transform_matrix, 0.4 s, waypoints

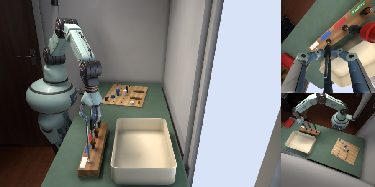R 329 -533 224, -4 -2 -100, 94 34 -4, 21, tips 0 -20 147, 16 9 146, -16 9 147. Base. Camera 527 -1444 776, 3 91 -41, 100 -2 3
matrix: -0.339 0.940 -0.039 0.329 0.941 0.338 -0.020 -0.533 -0.005 -0.044 -0.999 0.224; gripper: 0.021; thumb: 0.000 -0.020 0.147; index: 0.016 0.009 0.146; middle: -0.016 0.009 0.147
base: 0.000 0.000 0.000

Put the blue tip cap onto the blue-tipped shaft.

matrix: -0.339 0.940 -0.037 0.329 0.941 0.338 -0.019 -0.533 -0.005 -0.042 -0.999 0.225; gripper: 0.046; thumb: 0.000 -0.031 0.147; index: 0.027 0.015 0.146; middle: -0.026 0.015 0.146
